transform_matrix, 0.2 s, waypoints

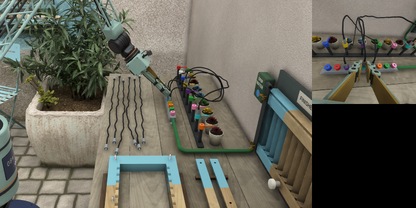R 846 301 86, 71 -13 -70, -17 -98 0, 14. Base. Camera 659 -1164 756, 9 89 -45, 100 -7 5
matrix: 0.686 -0.174 0.706 0.846 -0.118 -0.985 -0.128 0.301 0.718 0.004 -0.696 0.086; gripper: 0.014
base: 0.000 0.000 0.000

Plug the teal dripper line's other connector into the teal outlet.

matrix: 0.686 -0.173 0.707 0.846 -0.118 -0.985 -0.127 0.301 0.718 0.004 -0.696 0.079; gripper: 0.008
